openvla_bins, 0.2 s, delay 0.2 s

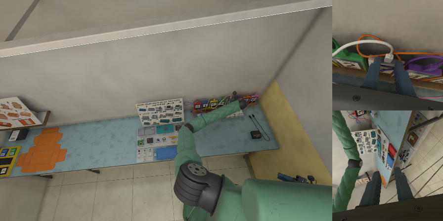R 712 412 982, -66 -21 72, 37 74 56, 24. L 600 -104 1445, 3 -26 97, 99 -11 -6, 24. Base. Camera 1422, -11 -51 -85

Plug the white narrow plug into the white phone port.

128 128 128 128 128 128 56 128 131 120 128 128 128 56 128 128 128
